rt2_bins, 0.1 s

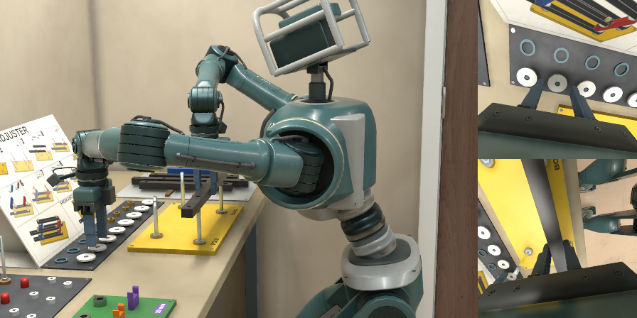R 284 33 117, 0 0 -100, -100 -1 -1, 25. L 500 178 40, -1 0 -100, 1 -100 0, 51. Base. Camera -96 1515 516, 19 -96 -21, -98 -19 -2

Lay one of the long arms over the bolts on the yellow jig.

0 128 128 119 128 128 128 226 128 128 128 128 128 128 136 128 128 128
